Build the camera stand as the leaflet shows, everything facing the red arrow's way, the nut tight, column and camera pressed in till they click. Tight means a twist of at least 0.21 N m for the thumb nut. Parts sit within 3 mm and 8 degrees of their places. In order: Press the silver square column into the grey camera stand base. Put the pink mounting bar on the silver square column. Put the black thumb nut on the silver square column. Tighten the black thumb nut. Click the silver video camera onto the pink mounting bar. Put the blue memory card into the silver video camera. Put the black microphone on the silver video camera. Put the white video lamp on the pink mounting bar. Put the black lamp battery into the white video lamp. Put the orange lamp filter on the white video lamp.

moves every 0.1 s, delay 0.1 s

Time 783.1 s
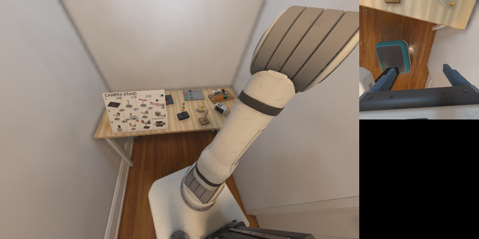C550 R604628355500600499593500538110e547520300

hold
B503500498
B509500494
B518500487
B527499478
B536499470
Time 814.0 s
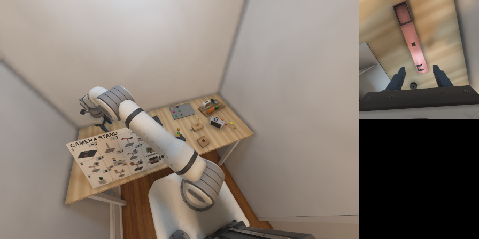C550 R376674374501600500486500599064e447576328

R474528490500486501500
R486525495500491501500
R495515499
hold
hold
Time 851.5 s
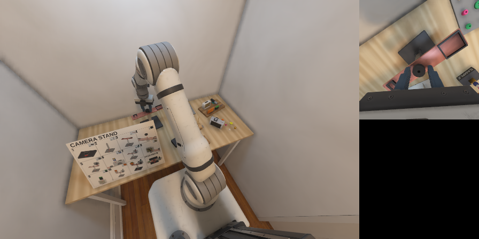C550 R448654400499600500600501504039e489541335

R500499500501444499500
R500500500501443500500
R500500500501443500500
R500500500501444500500
R500500500501444499500
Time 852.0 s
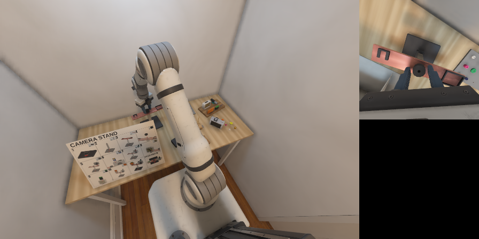C550 R448654400499600500540500592039e489541335

R500500500501444499500
R500500500501443500500
R500499499501443500500
R501499500501443500500
R500500500501444500500
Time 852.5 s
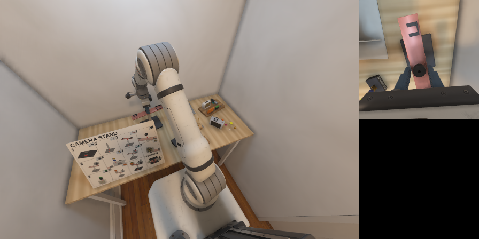C550 R448654399499600500443499582039e489541335

R500500500501444500500
R500500500501447500500
R500499500501466500500
R500500500500487500500
hold
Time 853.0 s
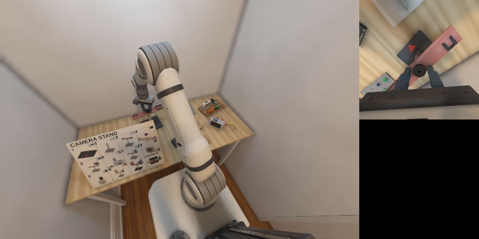C550 R448654400499600500401499516039e489541336

R500500500500500500500
R501499500500500500461
hold
R500500499
hold
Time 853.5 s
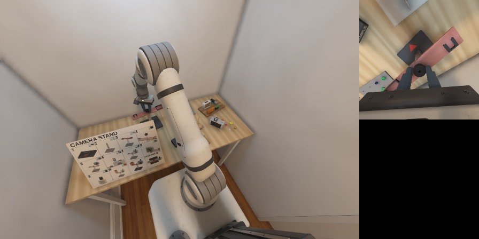C550 R448654400499600500401499515028e489541335

R501500499500504500500
R501500499500523500500
R501500499499544500500
R501500499499554500500
R500500499499557500500
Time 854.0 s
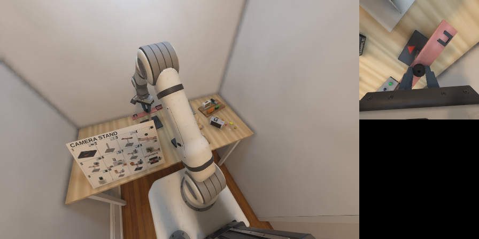C550 R448654400499600500415499553027e489541335

R500500499498557500500
R500500499498557501500
R501500499498557501500
R500500499498557500500
R500500499498557500500
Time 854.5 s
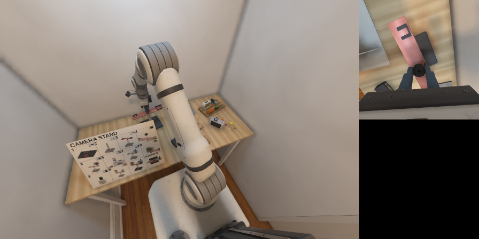C550 R448654400499600501491499600027e489541335

R500500499498556501500
R500500499498556501500
R500500499498557501500
R500500499498557501500
R500500500498557501500
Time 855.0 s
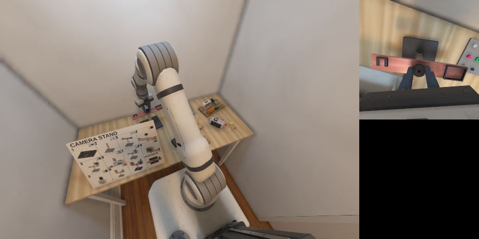C550 R448654400500600501580500560027e489541335

R500500500498557501500
R501500500499557502500
R501500500499556502500
R501500500499556501500
R501500500499557501500
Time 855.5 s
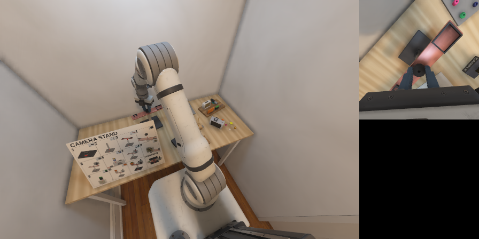C550 R448654400500600500593500463027e489541335

R501500500499557501500
R501500500499557501500
R501500499499556501500
R501500499499556500500
R501499499499557500500
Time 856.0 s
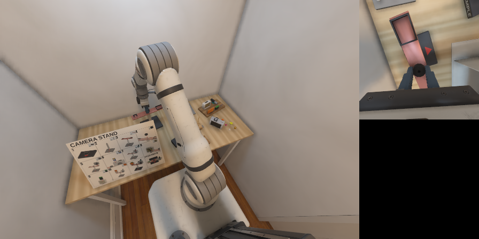C550 R448654400499600501507501400027e489541335

R501499499498557501500
R501499499498553501500
R501499499499534500500
R501499499499513500500
hold
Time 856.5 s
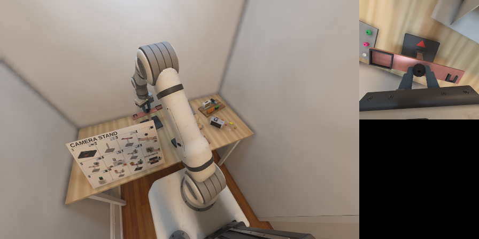C550 R448654400499600501434500425027e489541335

hold
R501499499499500500512
hold
R501499499499499500500
hold
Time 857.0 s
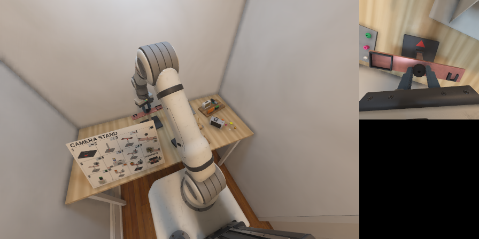C550 R448654399499600501432500427034e489541335

hold
hold
R500500500500496500500
R500500500500478500500
R500500500501458500500
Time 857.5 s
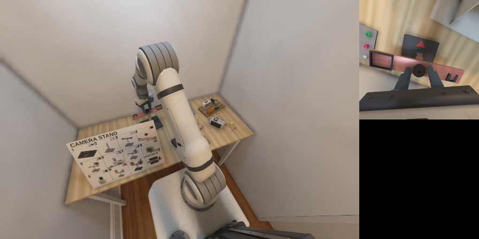C550 R448654400499600500436499423039e489541335

R500500500501447500500
R500500500501444500500
R500500500501444500500
R500500500501444500500
R500499500501445500500
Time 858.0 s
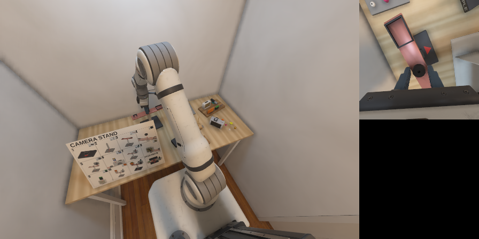C550 R448654400499600500536501407039e489541335

R500499500501445500500
R500500500501444500500
R500500500501444500500
R500500500501445499500
R500499500501445499500
